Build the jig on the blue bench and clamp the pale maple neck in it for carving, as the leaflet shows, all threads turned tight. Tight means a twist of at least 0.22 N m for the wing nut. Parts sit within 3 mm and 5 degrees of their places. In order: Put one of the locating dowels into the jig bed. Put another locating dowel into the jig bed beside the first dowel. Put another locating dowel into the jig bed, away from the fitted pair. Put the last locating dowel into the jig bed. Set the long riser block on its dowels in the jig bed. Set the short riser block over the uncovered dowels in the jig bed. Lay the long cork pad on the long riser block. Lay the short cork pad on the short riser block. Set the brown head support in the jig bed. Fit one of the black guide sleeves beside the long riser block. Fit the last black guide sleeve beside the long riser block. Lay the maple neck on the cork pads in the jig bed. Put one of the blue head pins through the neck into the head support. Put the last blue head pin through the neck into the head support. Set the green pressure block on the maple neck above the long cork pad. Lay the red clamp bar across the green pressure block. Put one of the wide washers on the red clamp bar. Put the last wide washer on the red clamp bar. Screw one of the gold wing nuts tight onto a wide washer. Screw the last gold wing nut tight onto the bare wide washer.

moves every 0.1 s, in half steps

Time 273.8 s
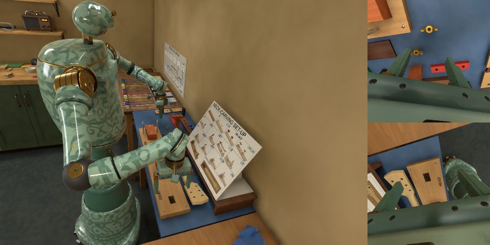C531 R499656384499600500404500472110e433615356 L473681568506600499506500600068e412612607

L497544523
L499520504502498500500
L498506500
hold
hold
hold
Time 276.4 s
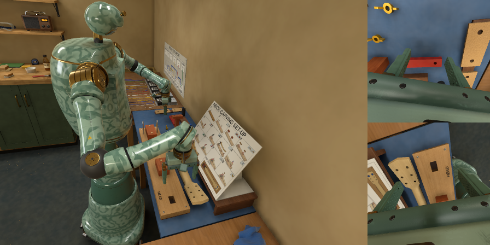C531 R505656396499600500404500472110e439615369 L478685593504600500493500600068e413609622

L486504611501468504500
L487522607501468504500
L490540596500472502500
L490544572500480502500
L493536546500488502500
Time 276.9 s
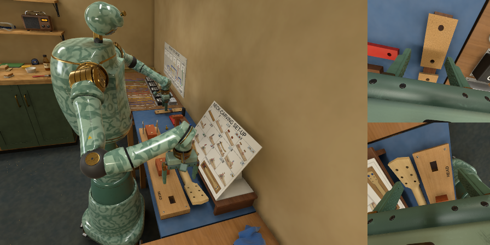C531 R505656396499600500404500472110e439615369 L475692618501600500467500595068e410605624

L497520519500494500500
hold
hold
hold
hold
hold
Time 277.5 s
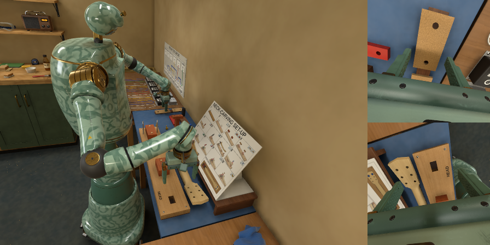C531 R505656396499600500404500472110e439615369 L475694621501600500465500594068e410606623

hold
hold
L500498500
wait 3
L500510498500500502500
L500520498
L502526498
L500524500
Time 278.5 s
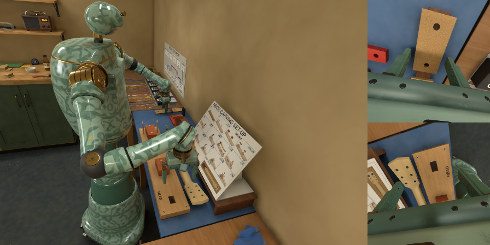C531 R505656396499600500404500472110e439615369 L475698620500600500465500594068e411609622

L498516500
L498508500500500500460
L500502500500500500460
L500500500500500500460
L500500500500500500490
L500500500500500500490
L500500500500500500490
L500496500
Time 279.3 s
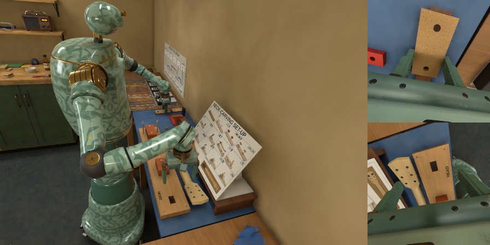C531 R505656396499600500404500472110e439615369 L475700620500600500465500594055e412610621

L500482500
L500462498
L498434484500508500500
L495412466500516500500
L491402437500530500500
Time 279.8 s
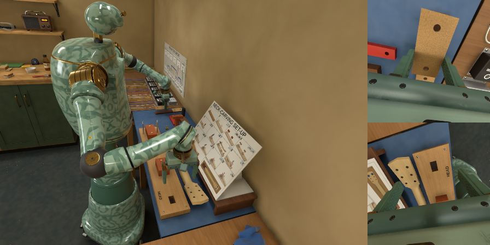C531 R505656396499600500404500472110e439615369 L475687617501600501470499595055e409602625

L486402407498544502500
L484414387498554502500
L482434379498558502500
L480464378498558500500
L482486377498558500500
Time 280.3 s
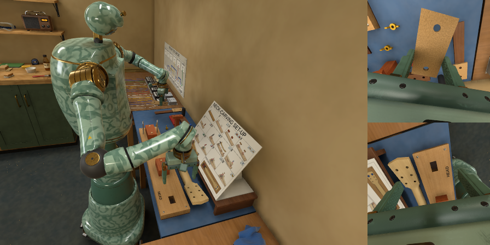C531 R505656396499600500404500472110e439615369 L470669589500600501516499599055e410598626

L482496377498560500500
L482498377500560500500
L482500377500558500500
L482500377500558500500
L480498380498558500500
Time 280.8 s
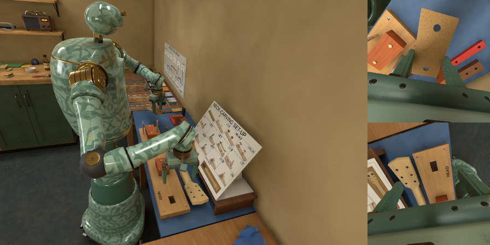C531 R505656396499600500404500472110e439615369 L466668557501600501564499577055e424614616

L480498380498556500500e568558427
L481498382500556500500e569554419
L484500387500554500500e568544415
L487504409500544500500e550532426
L488514435498532500500e526528444
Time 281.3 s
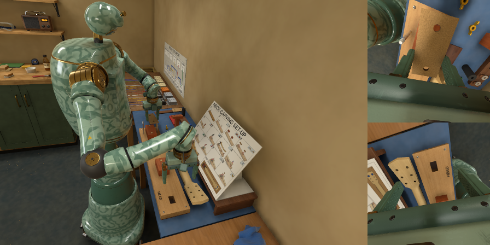C531 R505656396499600500404499472110e439615369 L462669528501600501593499538055e441627596

L493538465498518500500e491532465
L496560488e465538481
L498558498e460530490
L498544500e471520494
L500522502
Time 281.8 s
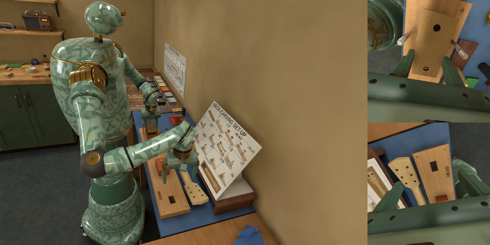C531 R505656396500600500404500472110e439614369 L461681523500600500595499530055e435634590

hold
hold
L498500500
hold
L500502500
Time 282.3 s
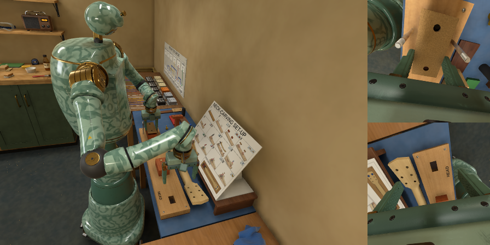C531 R505656396499600500404500472110e439615369 L461682523501600500595499530055e434635590

L500504500
L500506500
L498508502
L498508502
L500508500
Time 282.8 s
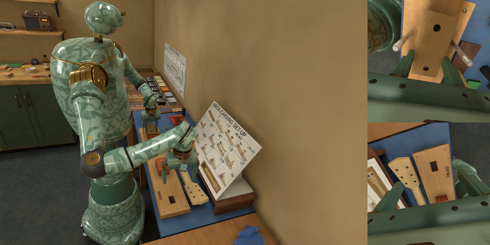C531 R505656396499600500404500472110e439615369 L461684524501600500595499530055e434635590

L500508500
L500508500
hold
L500502500
hold
hold
L500500500
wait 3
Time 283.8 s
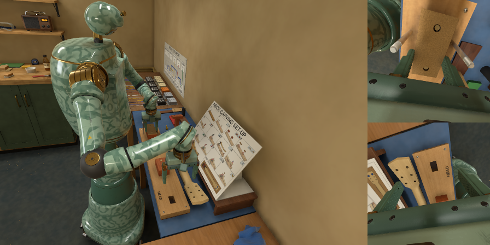C531 R505656396499600500404500472110e439615369 L461685524501600500595499531055e433636590

L500500500500500500513
hold
hold
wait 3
L498494500
L498480500
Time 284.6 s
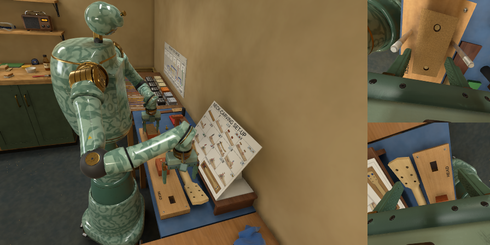C531 R505656396499600500404500472110e439615369 L461684524501600500595499531068e433636590

L500458500
L500432502
L503426510500496500503
L510442527500488500500
L519466550498478500500
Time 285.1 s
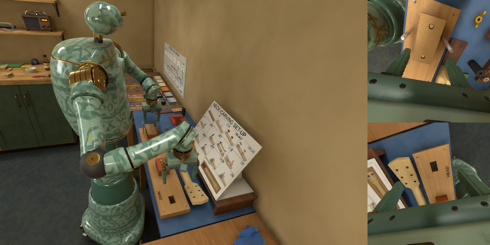C531 R505656396499600500404500472110e439615369 L462669527501600500593499536071e441628594

L527486577496466499500e459474563
L537496598494458499500e437472570
L540500609493452497500
L542502611495450497500
L542502611497452494500
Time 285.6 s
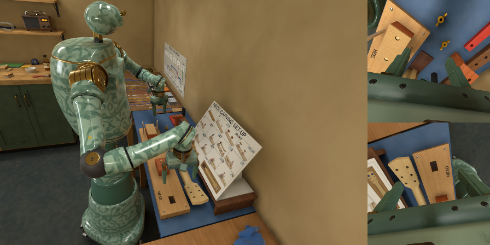C531 R505656396500600500404500472110e439614369 L472668554504600496572500570071e427619611

L542500611497452494500
L543500613497452494500
L543500613497450494500
L542500611497450494500
L542498611499452494500
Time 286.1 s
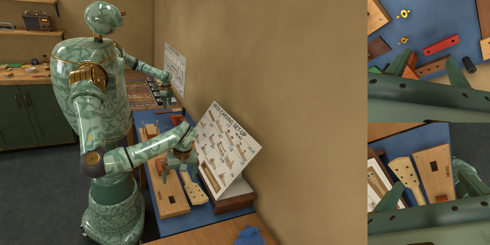C531 R505656396499600500404500472110e439615369 L484668583511599496534500594071e416608621

L541500611499452494500e482480513
L541504613499452492500e487490508
L543518613501452492500
L543536613501452494500
L542560611501450494500
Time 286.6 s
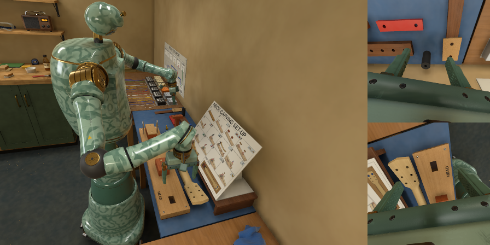C531 R505656396500600500404500472110e439615369 L495673613517599501491500600071e415606622

L537578604503454493500
L531588588503462493500
L523580563503472495500
L513562534504484497500
L506540511
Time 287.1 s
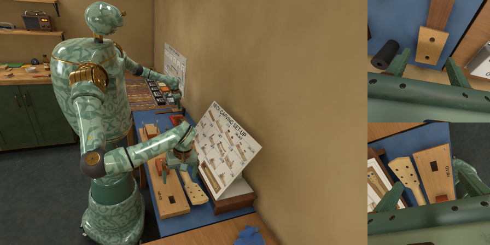C531 R505656396499600500404500472110e439615369 L501692631519598507465500594071e422617615

hold
L500504498502500500500
hold
hold
L500510498
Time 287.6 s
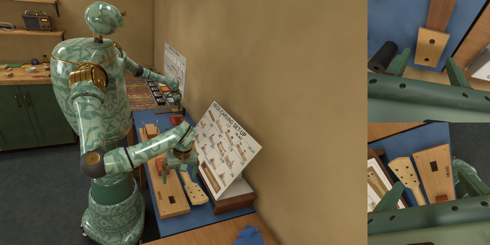C531 R505656396499600500404500472110e439615369 L501694631520598508464499593071e423618614

L500520500
L500526500
L500524500
L500516500
L500508500500500500460
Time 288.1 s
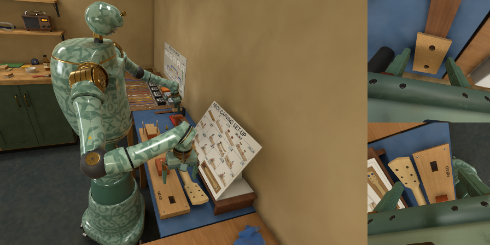C531 R505656396499600500404500472110e439615369 L502699631519598508465499593071e425620612

L500502500500500500460
L500500500500500500460
L500498500500500500490
L500498500500500500490
L500500500500500500490
hold
Le503490506
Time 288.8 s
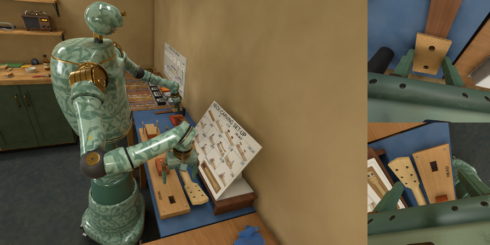C531 R505656396499600500404500472110e439615369 L502700631519598508465499593055e425620611

L500498500e504480512
Le506474513
Le508474513
L498492500
L498476500e496478515
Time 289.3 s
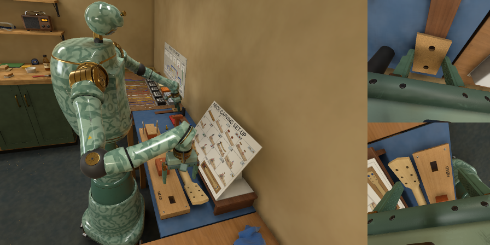C531 R505656396499600500404500472110e439615369 L502699631519598508465499593055e427615614

L499454494500502500500e487470522
L499428480500504500500
L496408456500510500500
L495400426498520500500
L493408398498526500500
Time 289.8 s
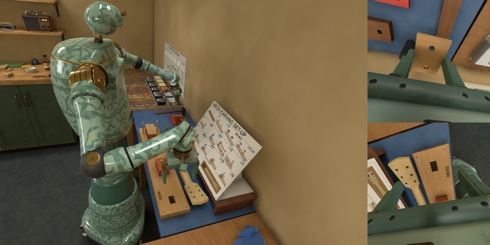C531 R505656396499600500404500472110e439615369 L501678619521598506474499597055e421605622

L491428382498530500500
L490454378498530502500
L490478376498532502500
L492494374500532500500
L492500374500532500500
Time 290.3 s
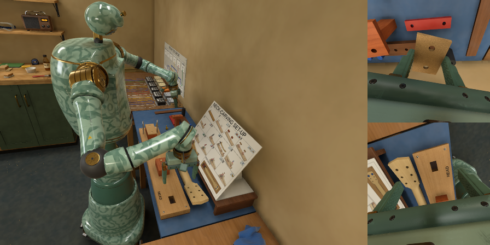C531 R505656396499600500404499472110e439615369 L498670587521598501502499600055e423604621

L490498376498530500500
L490498376498530500500
L490498376500532500500
L490498378500532500500
L488500378498530500500
